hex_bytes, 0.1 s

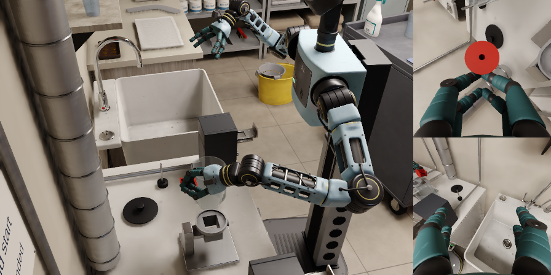R -14 755 1539, -64 54 -54, -66 -3 75, 112, tips 19 -66 131, 19 66 131, -19 66 131, -19 -66 131. L -66 887 890, -82 51 26, 28 75 -60, 0, tips 19 4 130, 19 -7 131, -19 -4 130, -19 5 130. Base. Camera 1131, -1 62 78, 100 1 0

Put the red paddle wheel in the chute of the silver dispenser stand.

8008008008008008000008008008008008008008008008008008008007F98557607BA77C981FFF800800800800800800800800800800800800800800800
